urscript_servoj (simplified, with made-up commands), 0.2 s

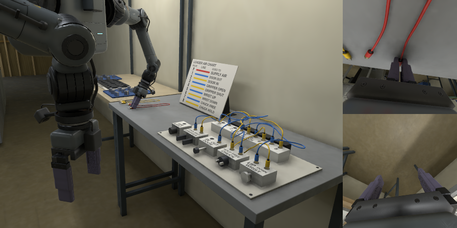R joints -34 97 8 136 -67 -14 136, 261 -383 157, 0 0 -100, 0 100 0, 94. L joints 36 93 -114 75 -41 33 -65, -26 648 17, -37 -34 -87, 67 -74 0, 11. Torso joints 574. Base. Camera 549 -805 456, -21 93 -30, 97 23 1
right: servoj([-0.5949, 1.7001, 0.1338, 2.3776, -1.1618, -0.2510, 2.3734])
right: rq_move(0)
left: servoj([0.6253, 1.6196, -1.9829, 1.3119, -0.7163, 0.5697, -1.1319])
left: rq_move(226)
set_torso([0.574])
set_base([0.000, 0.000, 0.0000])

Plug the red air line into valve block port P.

right: servoj([-0.5913, 1.6978, 0.1325, 2.3777, -1.1649, -0.2507, 2.3728])
left: servoj([0.6253, 1.6187, -1.9831, 1.3131, -0.7143, 0.5663, -1.1295])
left: rq_move(255)
set_base([0.000, 0.000, -0.0005])
